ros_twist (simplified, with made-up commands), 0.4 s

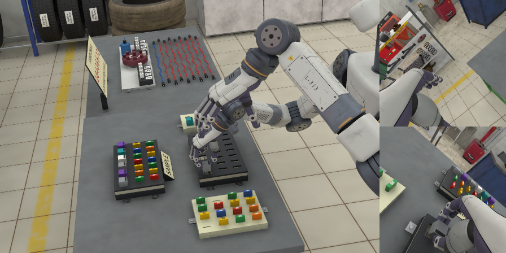R 552 -223 927, 0 0 -100, 99 11 0, 23, tips 15 28 124, 23 66 125, 6 65 125, -10 43 56, -22 42 51. L 501 303 1366, 0 0 -100, -100 0 0, 96, tips 15 12 123, 21 -106 124, 4 -106 125, -13 -107 122, -28 -104 102. Base. Camera 563 1287 1922, 2 -87 -49, -100 2 -8

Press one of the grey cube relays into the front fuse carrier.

right_twist: {linear: {x: -0.004, y: 0.004, z: -0.005}, angular: {x: 0.00, y: 0.00, z: 0.03}}
right_gripper: {position: 0.008}
right_thumb: {thumb_x: 0.000, thumb_y: 0.000, thumb_z: 0.000}
right_index: {index_x: 0.000, index_y: 0.000, index_z: 0.000}
right_middle: {middle_x: 0.000, middle_y: 0.000, middle_z: 0.000}
right_ring: {ring_x: 0.000, ring_y: 0.000, ring_z: 0.000}
right_little: {little_x: 0.000, little_y: 0.000, little_z: 0.000}
left_twist: {linear: {x: 0.000, y: 0.000, z: 0.000}, angular: {x: 0.00, y: 0.00, z: 0.00}}
left_gripper: {position: 0.096}
left_thumb: {thumb_x: 0.000, thumb_y: 0.000, thumb_z: 0.000}
left_index: {index_x: 0.000, index_y: 0.000, index_z: 0.000}
left_middle: {middle_x: 0.000, middle_y: 0.000, middle_z: 0.000}
left_ring: {ring_x: 0.000, ring_y: 0.000, ring_z: 0.000}
left_little: {little_x: 0.000, little_y: 0.000, little_z: 0.000}
cmd_vel: {linear: {x: 0.000, y: 0.000}, angular: {z: 0.000}}
